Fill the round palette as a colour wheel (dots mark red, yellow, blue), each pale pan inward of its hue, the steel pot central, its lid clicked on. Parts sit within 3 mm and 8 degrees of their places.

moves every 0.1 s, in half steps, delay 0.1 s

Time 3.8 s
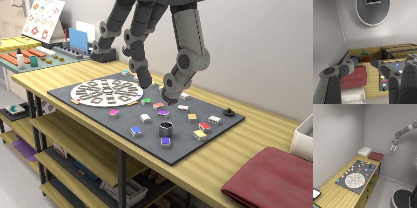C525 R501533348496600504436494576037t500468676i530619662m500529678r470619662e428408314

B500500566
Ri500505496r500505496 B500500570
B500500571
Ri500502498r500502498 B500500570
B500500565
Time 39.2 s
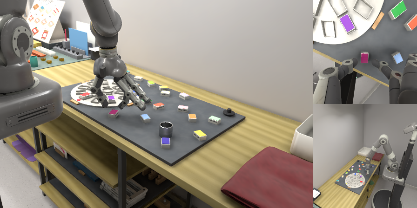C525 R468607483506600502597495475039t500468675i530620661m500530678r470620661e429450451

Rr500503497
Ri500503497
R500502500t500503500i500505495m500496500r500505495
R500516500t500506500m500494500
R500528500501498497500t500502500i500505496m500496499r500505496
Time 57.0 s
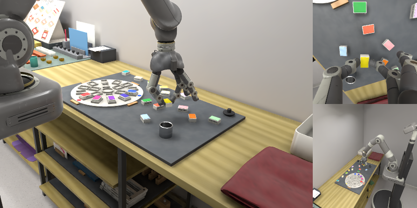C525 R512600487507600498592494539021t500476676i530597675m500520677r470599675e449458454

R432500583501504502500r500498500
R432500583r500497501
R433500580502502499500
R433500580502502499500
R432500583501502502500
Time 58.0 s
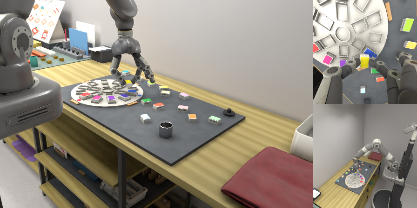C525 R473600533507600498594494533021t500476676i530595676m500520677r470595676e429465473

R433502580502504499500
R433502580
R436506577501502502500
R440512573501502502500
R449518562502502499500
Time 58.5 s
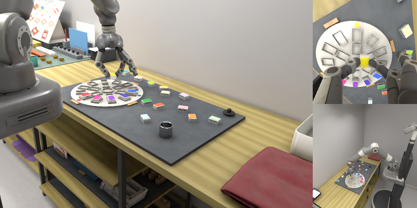C525 R455601555506600498595495531021t500476676i530595676m500520677r470595676e420475483

R458522549502504499500
R473520532
R486516517
R494510507
hold
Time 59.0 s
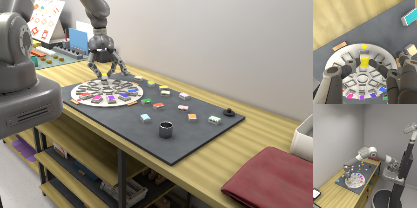C525 R446606565507600498596494529021t500476676i530595676m500520677r470595676e417482488

hold
hold
hold
R501508502
R501516502
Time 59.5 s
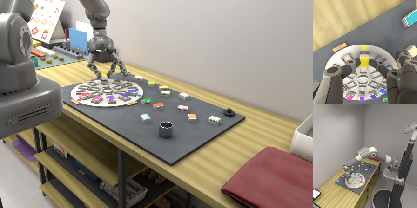C525 R446606565507600498596494529021t500476676i530595676m500520677r470595676e417482489

R503518501
R502516499
R499512498
R500508500
R500504500
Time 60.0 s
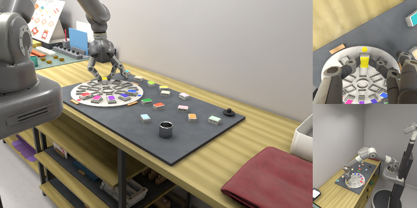C525 R446611565507600498596494529021t500476676i530595676m500520677r470595676e417484490

hold
R500500500
hold
Rt500507498m500490497
Rt500502499m500497499
R500498500t500499500m500501500
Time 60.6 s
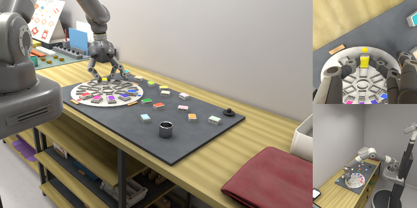C525 R446611566507600498596494529021t500476676i530595676m500520678r470595676e417484490

Rt500498500m500502500
R500498500t500497500m500503500
R502494499t500495500m500504500
R502488499t500493500i500514492m500507500r500514492
R506476499t500495500i500520489r500517491
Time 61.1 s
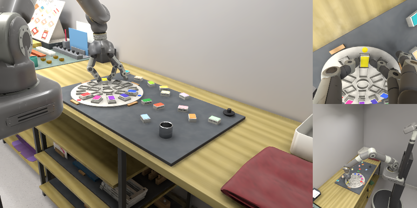C525 R446610566507600499596494529030t500472676i530595676m500525678r470596676e417484490

R515466500i500520488r500517490
R535464500i500517488r500515490
R553466501i500511491m500501500r500513490
R570476500498498501500i500508494
R582484498
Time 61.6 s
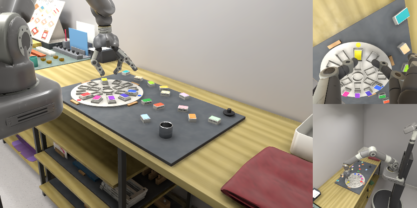C525 R456601566507600499596494529039t500468676i530621659m500530678r470621660e423481488

R590492500i500502499r500502498
R590496501
R590500500500498500500r500501499
R590504500
R587508499502498499500
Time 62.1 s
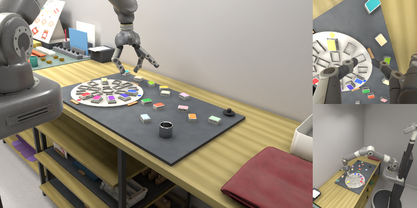C525 R481600566506600498595495530039t500468676i530624657m500530678r470624657e437487489

R581514499
R568520500
R555524502499498498500
R537522499
R522518499
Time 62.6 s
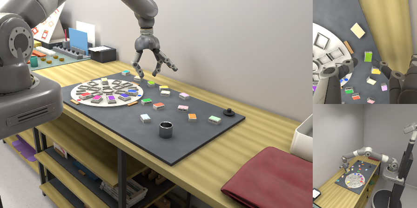C525 R500605566507600497595495532039t500468676i530624657m500530678r470624657e447497491

R509508500502500499500
hold
hold
R499500498
R500504500t500504500m500496500
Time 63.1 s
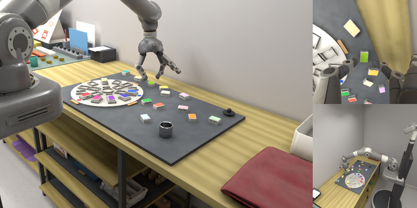C525 R501607566507600498595494532039t500468676i530624657m500530678r470624657e448498491

R500516500t500505500m500495500
R500528500
R500528500t500505500m500495500
R500520500t500505500m500495500
R500512500
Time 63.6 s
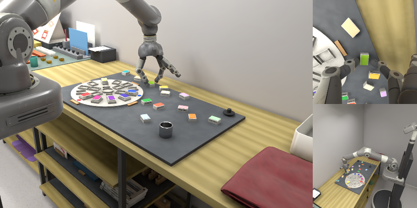C525 R502612566507600498595494532028t500473676i530624657m500524678r470624657e449501492

Rt500503499i500499501m500496499r500499501
R500502500t500506498i500496503m500491497r500494505
Rt500509497i500493506m500486495r500493506
Ri500493506r500492506
Rt500509497i500492506m500486495r500492506
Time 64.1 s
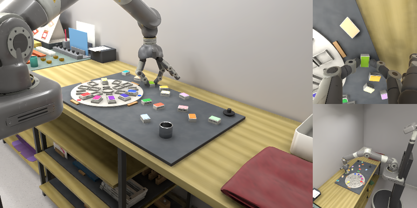C525 R502613566507600498595494532021t500477675i530620661m500521677r470619662e449501492

R500498500i500492506r500492506
R500486500i500492506r500492505
R497472499500502500500i500492505r500492505
R488460499500506500500i500493505r500492505
R476458500500512500500i500496503r500492505
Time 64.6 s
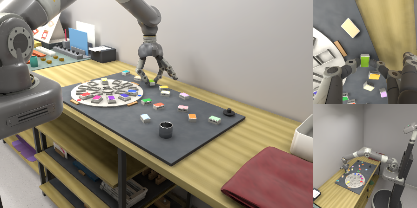C525 R501609566507600498595494531021t500477675i530608670m500521677r470607670e447498491

R457462502500520500500i500496502r500492505
R438470499498526501500i500501499r500494503
R419478501500528500500
R408486499500530500500
R405498498498530501500r500498501
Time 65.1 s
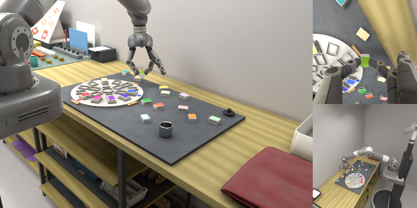C525 R484601566506600497599494509021t500477675i530602674m500521677r470597675e434488490

R410510500498530501500
R422518502500530500500
R438522499500528500500
R460520498498520501500
R476518500498512501500
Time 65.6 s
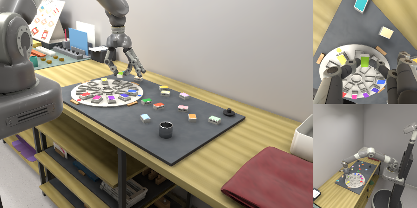C525 R463604565505600495598494481021t500477675i530602674m500521677r470596676e422487491

R489510500
hold
hold
hold
R499508503
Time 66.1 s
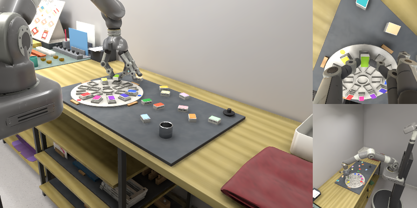C525 R461606565505600494597494477021t500477675i530602674m500521677r470596676e421488492

R499516503500502500500
R500518500
R500514500
R500510500
R500508500
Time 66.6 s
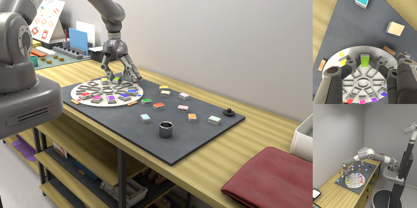C525 R461610566505600494597494476021t500477675i530602674m500521677r470596676e422490493

hold
hold
R501504502
hold
Rt500506498i500504497m500490497r500499500
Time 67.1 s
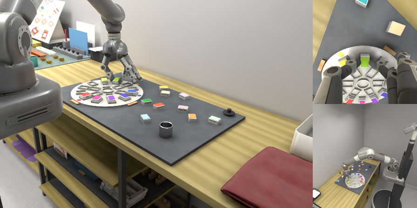C525 R461610566505600494597494476021t500477675i530602674m500521677r470596676e422490493

Rt500502499i500502499m500496499r500499500
R501502502t500499500i500501500m500501500r500501500
Rt500498500m500502500r500501500
R501500502t500497500m500503500
R500494500t500496500i500499500m500504500
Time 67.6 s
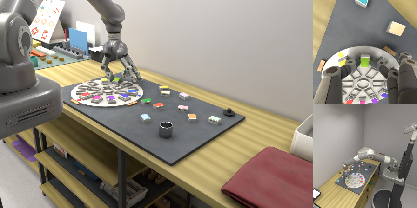C525 R461611566505600494597494476026t500475675i530602674m500523678r470596676e422490493

R499488498t500493500i500511493m500506500r500514492
R504476494500504500500i500514491r500521487
R511466486500510500500i500513491m500504500r500520487
R523464468500518500500i500508494r500514489
R535468447500526500500r500510492
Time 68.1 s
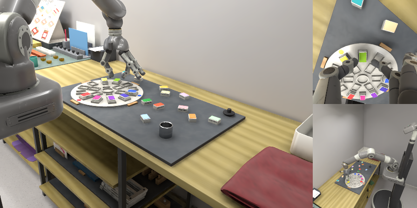C525 R463604562505600494595494469038t500468675i530614666m500530678r470617663e422485490

R547476433500532500500t500500501i500505496
R555484423500534500500i500505496r500504497e508464474
R559492417500534500500i500505496r500502499e513468475
R560496414498534501500i500505496e518472477
R562500413498534501500i500505496e522478479
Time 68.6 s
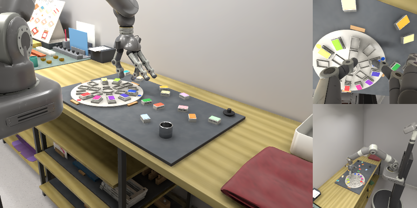C525 R479600541502600494580494440039t500468676i530621660m500530678r470625657e425475482

R560504414500534500500
R557508418500534500500r500502498
R554512424498532501500i500502498r500502498
R548518435498532501500
R536524449499530498500
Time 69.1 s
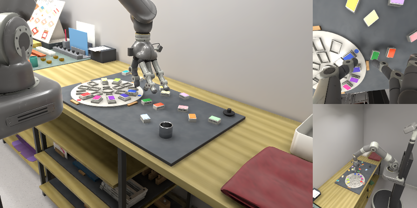C525 R494603519499600493556495417039t500468676i530623659m500530678r470623659e432471478

R524524465499522498500i500503497r500503497
R513518479498514501500
R507510490
hold
hold
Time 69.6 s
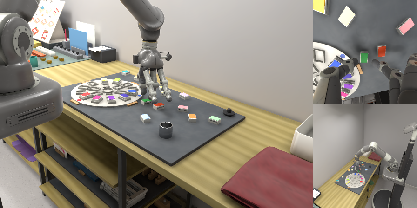C525 R498607513498600493546494411039t500468676i530622659m500530678r470623659e435473479

hold
R501514502t500505500i500502498m500497501r500502498
R501528502t500506500m500490501
R498528501502502499500t500506500m500496500
R497520499t500506500i500503497m500494500
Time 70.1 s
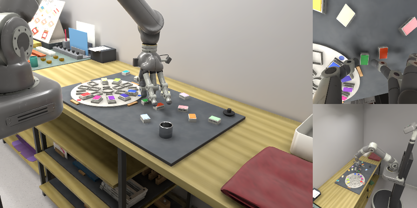C525 R498611514499600493546495411028t500473676i530621660m500524679r470622660e436476481

R501510497t500503499i500503497m500496499
R502504499t500505498i500501499m500491497r500501499
R501502502t500508497i500497502m500486495r500497503
Rt500510497i500494505m500485495r500493506
Rt500509497i500493505r500492506
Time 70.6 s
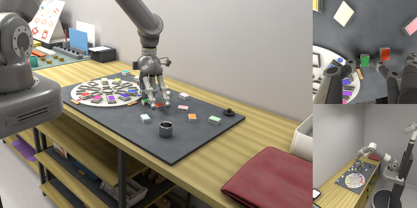C525 R498613514499600494545495411021t500476675i530615665m500520677r470618663e436476482

Ri500495504r500492506
R500498500i500496503r500493505
R500486500i500494504r500493504
R498472501i500497502
R495462509500496500500r500496502
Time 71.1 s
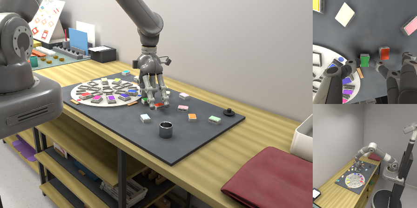C525 R497610514499600494545495411021t500476675i530607671m500520678r470606671e435475480

R489460520498494501500i500499501r500494503
R480462538498490501500r500493504
R471470552499486498500
R463480569500486500500i500501499r500495502
R457488580500486500500
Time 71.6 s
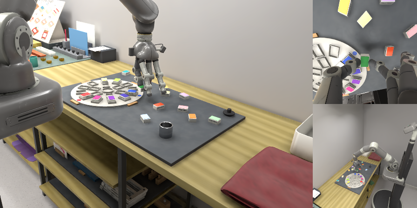C525 R491601526500600493554494416021t500476675i530606671m500520678r470599675e430473480

R455494586500484500500
R454498588500484500500i500497502r500498501
R455506586500484500500
R459514580500486500500
R464518566503486501500
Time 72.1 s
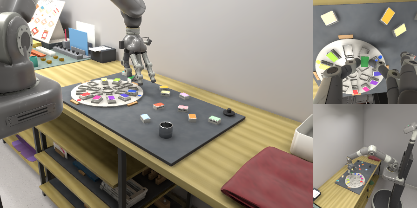C525 R478601550501600492566493425021t500476675i530605672m500520678r470595676e424482488

R471522552503486501500i500500499r500499500
R482520534502490499500
R489518520502494499500i500499500
R495508509i500495503
R501502502i500493503
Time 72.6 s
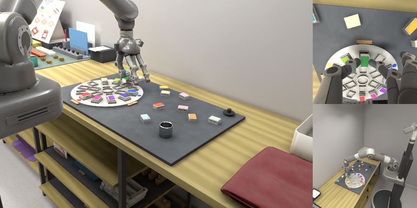C525 R473606559502600493572494431021t500476675i530603673m500520678r470594676e424489492

hold
hold
R500506500i500497501
R501514497
R502518499
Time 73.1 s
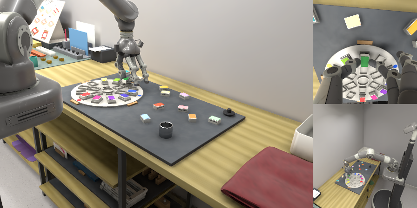C525 R474608559502600493572494431021t500476675i530595676m500520678r470594676e424489493

R500514500
R500510500
R499508498
R500506500
hold
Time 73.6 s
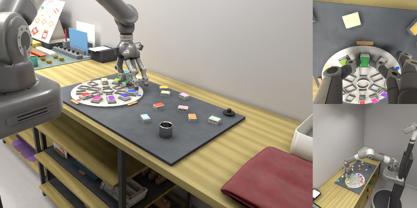C525 R473610558502600494572494431021t500477675i530595676m500521677r470594676e424490493

hold
Rt500504499m500493498
R503502501t500499500m500499500
Rt500498500m500501500
Rt500497500m500503500
R500496500t500497500m500504500
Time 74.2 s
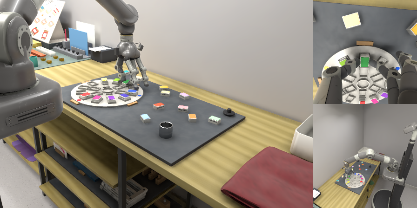C525 R474611559502600494572494431025t500474675i530595676m500522678r470594676e424491493

R501488497t500493500i500509496m500507500r500509496
R506476493500496500500t500494500i500519490m500506500r500519490
R511466486498494501500i500520489r500520489
R526464469498490501500i500516489m500502500r500518488
R542468451500484500500i500512491r500513490
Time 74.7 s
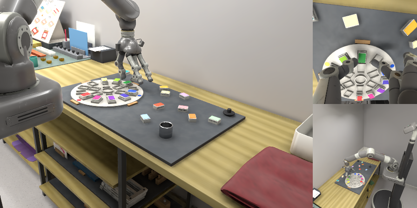C525 R477604555502600493575494435038t500468675i530615665m500529678r470615665e425485490

R555476436500480500500i500509492m500501500
R563484426500480500500r500505495
R567492420500480500500i500502498r500503497
R571496418500480500500i500503497
R571498418498480501500i500503497
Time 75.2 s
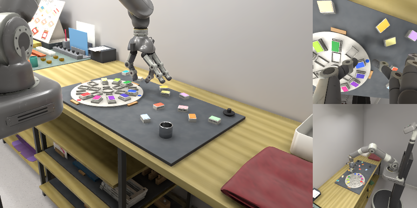C525 R494600535503600495587494450039t500468675i530620661m500530678r470624657e435475481

R571500418498480501500i500503497
R569500419500480500500i500503497
R570500416500480500500i500503497
R570500416499482498500i500506494
R569500419499482498500
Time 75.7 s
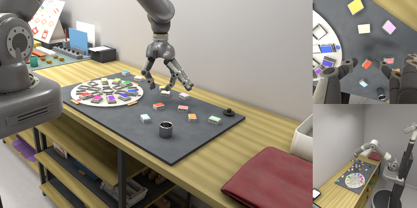C525 R514600511504600495595494468039t500468675i530618663m500530678r470624657e447470471

R569500419500480500500
R569504419500480500500
R567508420500480500500
R561512427500480500500
R553520437499482498500
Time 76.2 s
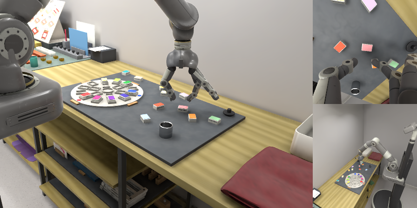C525 R533602489505600496599495488039t500468675i530619662m500530678r470624657e461469461

R542524451499484498500
R527522468500488500500
R518518481500492500500
R508510492
hold
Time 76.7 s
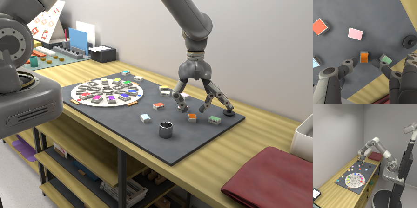C525 R540607481505600496600494499039t500468675i530619662m500530678r470624657e468472458

hold
hold
R500514500t500503500m500496500
R500528500t500506500m500494500
R499528498t500502500i500505496m500495499r500499501
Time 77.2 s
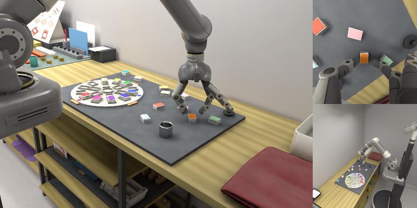C525 R540610481506600496600494498034t500470675i530619662m500527678r470624657e469473459

R499520498t500502500i500506495m500498500r500501500
R499510498t500504500m500496500
R500504500
Rm500496500
Rt500501500m500501500
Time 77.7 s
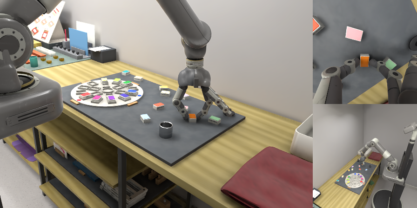C525 R540613481506600496600494498025t500475675i530625657m500522678r470625657e470475459

Rt500503499i500499501m500495498r500498502
Rt500506498i500495504m500489496r500494505
Rt500509497i500491508m500485495r500493506
Rm500487496r500493506
Ri500492506r500492506
Ri500492506r500492506
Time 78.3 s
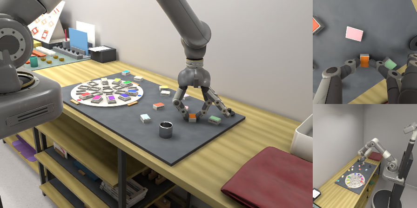C525 R540613481506600496600494498021t500475675i530617664m500520677r470618663e470475459

Ri500492506r500492506
Ri500492505r500492505
Ri500496502
R500498500
R500486500i500496502r500495503
